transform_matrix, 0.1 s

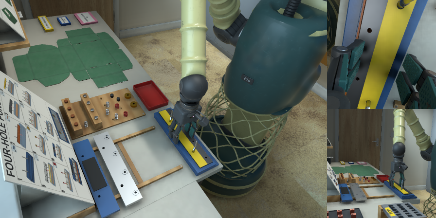R 612 -13 48, 0 0 -100, 97 -26 0, 61. Base. Camera 1132 301 756, -55 -45 -70, -70 71 11
matrix: 0.259 0.966 -0.001 0.612 0.966 -0.259 0.000 -0.013 0.000 -0.001 -1.000 0.048; gripper: 0.061
base: 0.000 0.000 0.000

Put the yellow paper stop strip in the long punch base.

matrix: 0.258 0.966 0.001 0.612 0.966 -0.258 -0.002 -0.013 -0.002 0.001 -1.000 0.048; gripper: 0.063
